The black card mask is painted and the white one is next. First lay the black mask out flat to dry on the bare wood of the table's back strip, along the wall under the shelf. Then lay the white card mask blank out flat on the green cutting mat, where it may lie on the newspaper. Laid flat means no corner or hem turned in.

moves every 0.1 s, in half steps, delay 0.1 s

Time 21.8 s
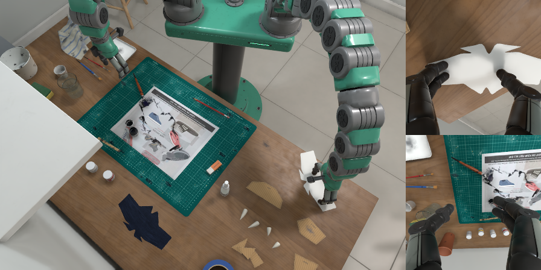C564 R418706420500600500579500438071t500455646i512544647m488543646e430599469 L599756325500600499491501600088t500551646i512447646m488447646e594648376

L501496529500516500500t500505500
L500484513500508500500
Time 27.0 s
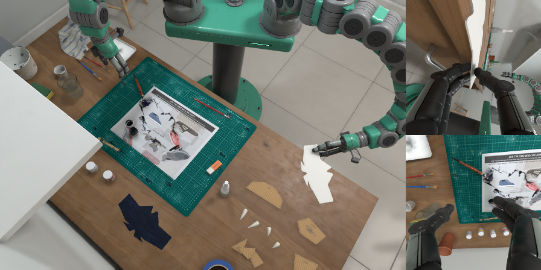C564 R418706420500600500579500438071t500455646i512544647m488543646e430599469 L605759359405526485474403496001t500510647i512491647m488492648e661688401

L500464500i500506499
L500454500i500507499m500502499
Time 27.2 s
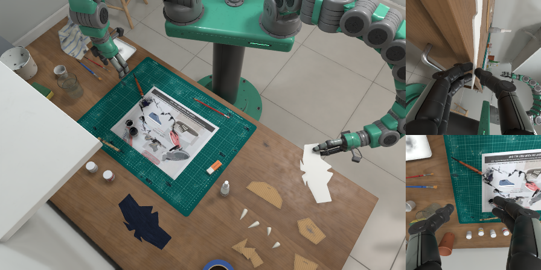C564 R418706420500600500579500438071t500455646i512544647m488543646e430599469 L605756359405526485474403496001t500511647i512493647m488493647e661686401

L500458500t500496498i500504499
L500470500t500492497i500504498m500504499
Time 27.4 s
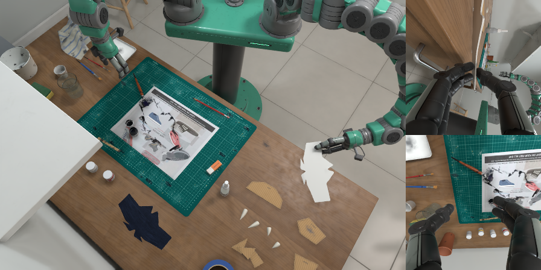C564 R418706420500600500579500438071t500455646i512544647m488543646e430599469 L605751359405527484474404496000t500511647i512494648m488493647e661681403

L500484500t500488495i500507496m500507497
Lt500486494i500508495m500509496
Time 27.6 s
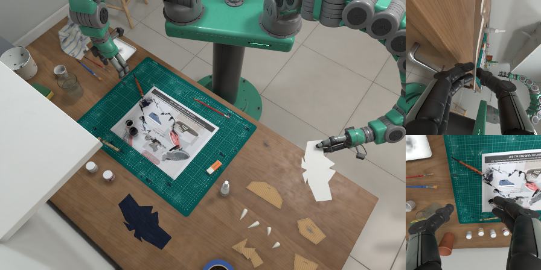C564 R418706420500600500579500438071t500455646i512544647m488543646e430599469 L605749359405526484474404496000t500510647i512494648m488493647e661678403

Li500509496
hold
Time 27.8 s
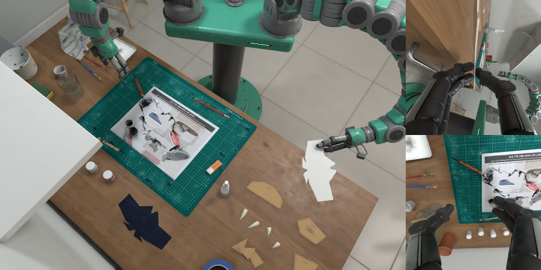C564 R418706420500600500579500438071t500455646i512544647m488543646e430599469 L605748359405526485474404496000t500510647i512493647m488493647e661678404

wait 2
L498498501
L487492504500504500500
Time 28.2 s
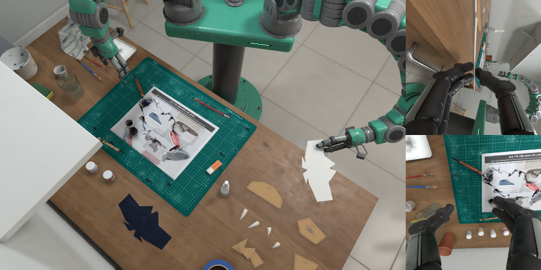C564 R418706420500600500579500438071t500455646i512544647m488543646e430599469 L605748359405526485474403496000t500510647i512493647m488494647e661678404

L471482508500508500500
L447468511499512498500
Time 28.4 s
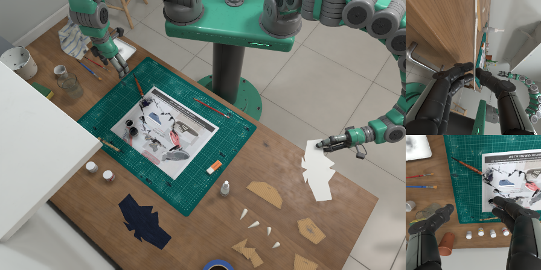C564 R418706420500600500579500438071t500455646i512544647m488543646e430599469 L604748359405526486474403496000t500510647i512493647m488494647e661677403

L427456516499516498500
L416454519501518496500
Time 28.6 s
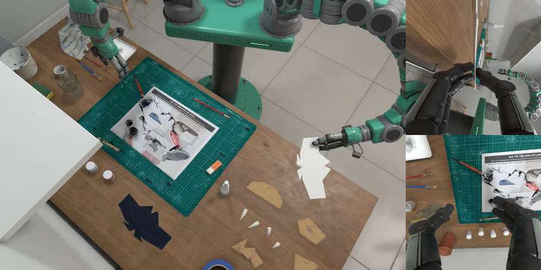C564 R418706420500600500579500438071t500455646i512544647m488543646e430599469 L598745361404527490473404497000t500510647i512493647m488494647e658673402

L410458521501520496500
L403472524499522496500
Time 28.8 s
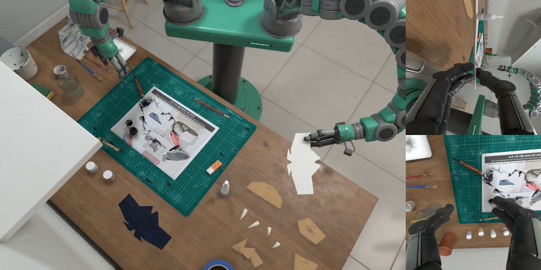C564 R418706420500600500579500438071t500455646i512544647m488543646e430599469 L589740363404528496472404499000t500510647i512493647m488494647e653667401

L400486523499522496500
L396494524501522497500
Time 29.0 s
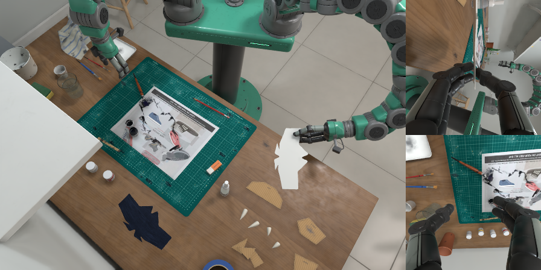C564 R418706420500600500579500438071t500455646i512544647m488543646e430599469 L579736366405530503470405502000t500509647i512493647m488494647e646663398

L394498524501522497500
L394500524499520496500
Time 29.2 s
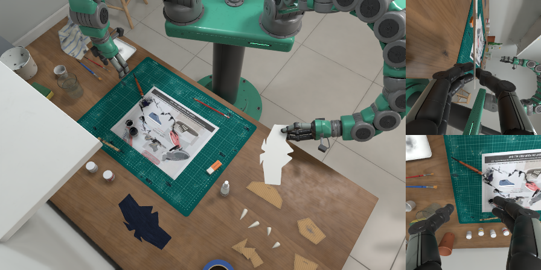C564 R418706420500600500579500438071t500455646i512544647m488543646e430599469 L568736369405531511470405504000t500509647i512493647m488494647e637660394

L394500524499520496500
L394500524501518496500
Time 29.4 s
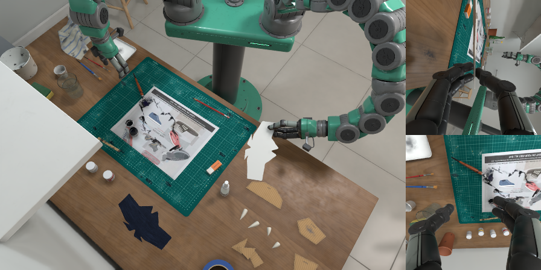C564 R418706420500600500579500438071t500455646i512544647m488543646e430599469 L557736372407532518469405507000t500509647i512493647m488493647e628659391

L395500526501516496500
L393500527498512494500
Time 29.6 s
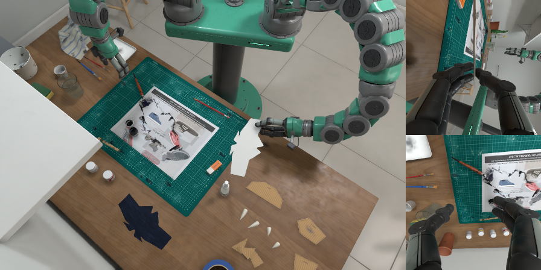C564 R418706420500600500579500438071t500455646i512544647m488543646e430599469 L545736375409534524468406509000t500509647i512493647m488493647e618657388

L393502527497506491500e403474494
L394502524496502489500e404470502
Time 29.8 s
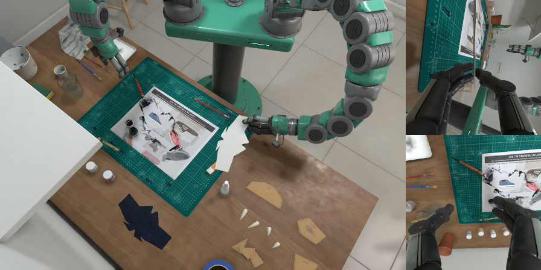C564 R418706420500600500579500438071t500455646i512544647m488543646e430599469 L534736378411535529466406510000t500509647i512493647m488493647e609656386

L397502526496500489500t500488495e408472509
L397504526496500489500
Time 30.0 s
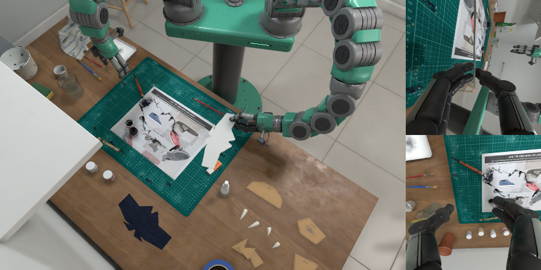C564 R418706420500600500579500438071t500455646i512544647m488543646e430599469 L523736381413539529463408512000t500509646i512493648m488493647e598653386

L397508526494500489500
L397516528495498491500
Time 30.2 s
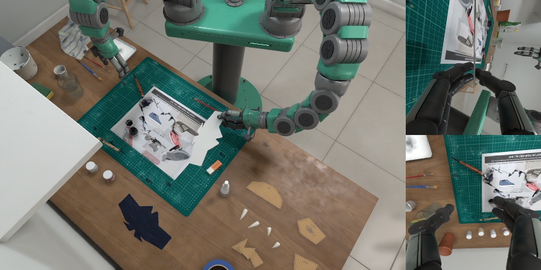C564 R418706420500600500579500438071t500455646i512544647m488543646e430599469 L512737384415543529459410513000t500509646i512493648m488493647e588650387

L401526526497498491500
L409532524497500491500
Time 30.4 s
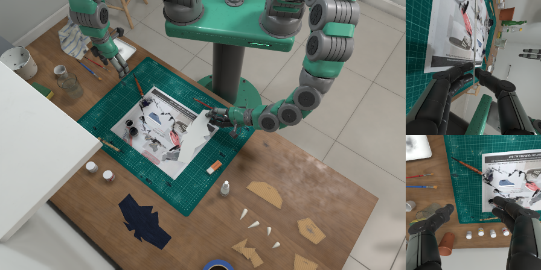C564 R418706420500600500579500438071t500455646i512544647m488543646e430599469 L501739387416547528456412515000t500509646i512492648m488493647e579650389

L422538519497500491500
L447538513497498492500
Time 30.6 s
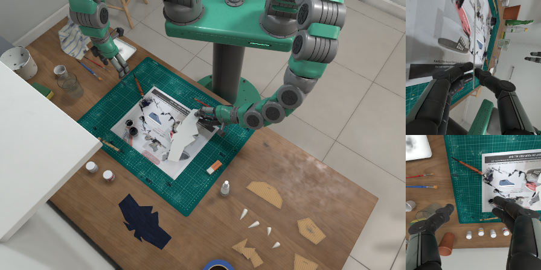C564 R418706420500600500579500438071t500455646i512544647m488543646e430599469 L491742390418550528453413516000t500509646i512492648m488493647e569651389

L472534505
L490526501
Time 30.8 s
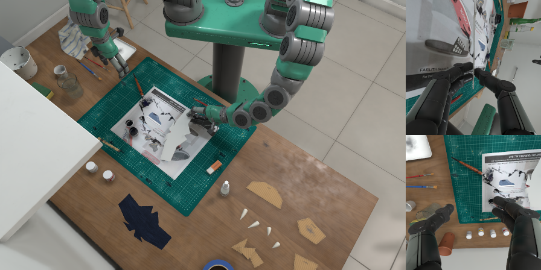C564 R418706420500600500579500438071t500455646i512544647m488543646e430599469 L484747392419552528450415516000t500509646i512492648m488493647e563653389

L498518501
L500510500
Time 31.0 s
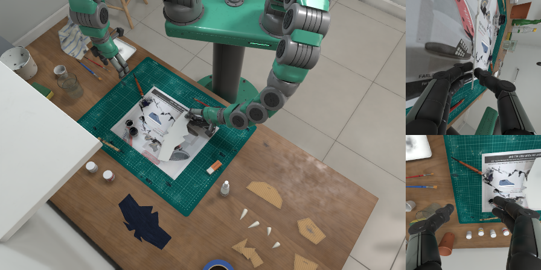C564 R418706420500600500579500438071t500455646i512544647m488543646e430599469 L483749392420553527450415516000t500509646i512493648m488492647e562656389

hold
hold
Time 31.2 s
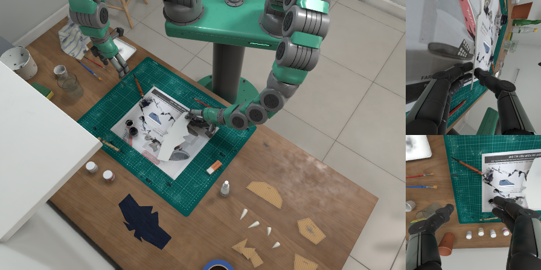C564 R418706420500600500579500438071t500455646i512544647m488543646e430599469 L483751392419553527450415516000t500509646i512493648m488492647e562657389

hold
L489494504495500485500t500493496i500505497m500506497
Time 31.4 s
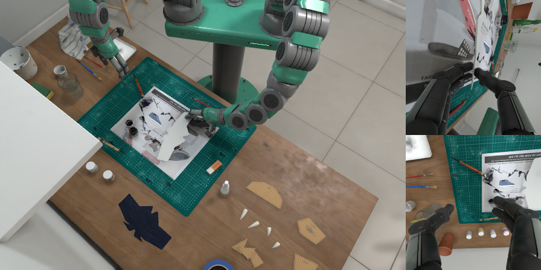C564 R418706420500600500579500438071t500455646i512544647m488543646e430599469 L483751392419553527450415516000t500509646i512493648m488492647e562657389

L479488507490500470500t500509500i500489500m500490500
L477490508488500464500t500523500i500473500m500473500
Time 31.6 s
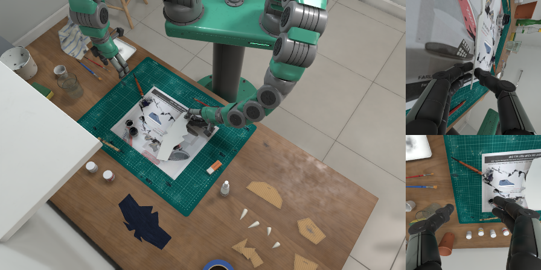C564 R418706420500600500579500438071t500455646i512544647m488543646e430599469 L481750392423559526444419518000t500509646i512493647m488491647e559654390

L479494507488500464500t500528500i500468499m500467499
L479496507488500464500t500526499i500475499
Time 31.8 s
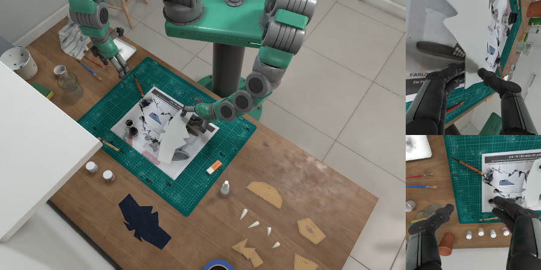C564 R418706420500600500579500438071t500455646i512544647m488543646e430599469 L479749393432569523434428522027t500522647i512478648m488478648e550646395

L478496505487500462500t500516499i500486499
L477494506487500462500
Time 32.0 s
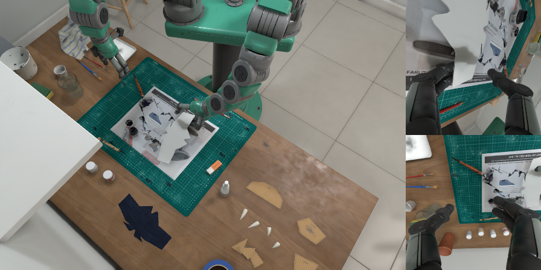C564 R418706420500600500579500438071t500455646i512544647m488543646e430599469 L478749393441579519425438525059t500538646i512462647m488461647e540640401

L477498508488500464500i500497500m500498500
L481506506488500464500
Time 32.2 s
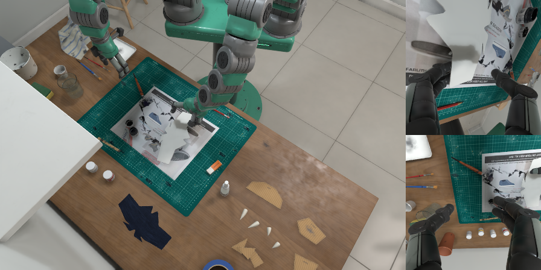C564 R418706420500600500579500438071t500455646i512544647m488543646e430599469 L475749394453587515418450527067t500542646i512459647m488458646e528635409

L487514506490500463500
L494514502488500464500
